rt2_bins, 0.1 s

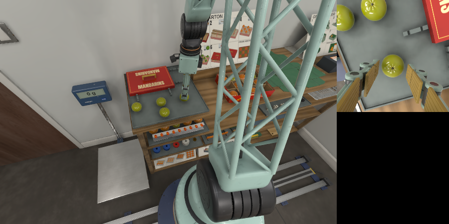R 497 -211 77, 0 0 -100, 76 -65 0, 62. Camera 44 171 640, 53 -32 -79, -52 -86 0

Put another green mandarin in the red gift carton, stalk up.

0 128 128 124 128 128 128 165
